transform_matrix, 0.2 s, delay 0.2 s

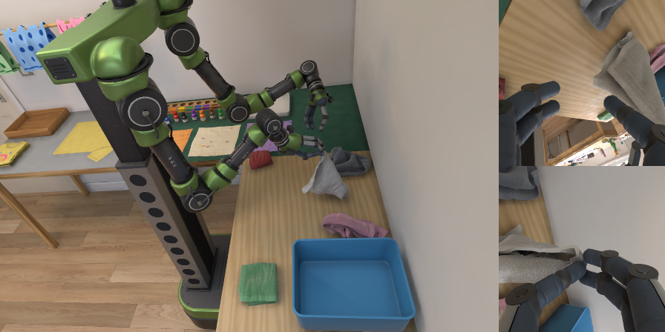R 542 -9 268, 87 10 -48, 49 -8 87, 0, tips 0 -4 142, 12 10 147, -12 3 143. L 537 215 216, -14 -52 -84, 61 -72 34, 47, tips 0 33 145, 12 -31 146, -12 -31 147. Base. Camera 508 -933 1062, -18 73 -66, 98 9 -17
right matrix: -0.053 0.486 0.872 0.542 0.991 -0.080 0.105 -0.009 0.121 0.870 -0.478 0.268; gripper: 0.000; thumb: 0.000 -0.004 0.142; index: 0.012 0.010 0.147; middle: -0.012 0.003 0.143
left matrix: 0.780 0.609 -0.145 0.537 0.464 -0.718 -0.519 0.215 -0.420 0.337 -0.842 0.216; gripper: 0.047; thumb: 0.000 0.033 0.145; index: 0.012 -0.031 0.146; middle: -0.012 -0.031 0.147
base: 0.000 0.000 0.000

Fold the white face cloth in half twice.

right matrix: -0.086 0.372 0.924 0.538 0.980 -0.137 0.146 -0.022 0.181 0.918 -0.352 0.326; thumb: 0.000 0.004 0.138; index: 0.012 -0.002 0.141; middle: -0.012 -0.001 0.142
left matrix: 0.764 0.620 -0.178 0.540 0.435 -0.699 -0.567 0.206 -0.476 0.356 -0.804 0.223; gripper: 0.048; middle: -0.012 -0.032 0.147
